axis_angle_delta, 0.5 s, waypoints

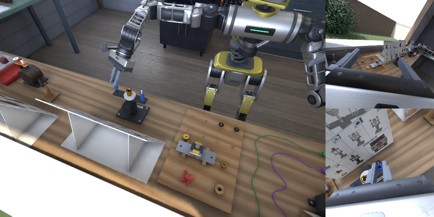R 453 -549 186, 48 -27 -84, -48 -88 1, 16. L 404 177 364, 66 -75 -7, -74 -66 10, 110. Base. Camera 952 -175 716, -61 -19 -77, -30 95 0

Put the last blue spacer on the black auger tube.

right position: 0.0 0.1 -2.8; rotation: 0.90 -0.42 0.12 0.1; gripper: 0.0
left position: 0.0 0.0 0.0
base: 0.0 0.0 0.0
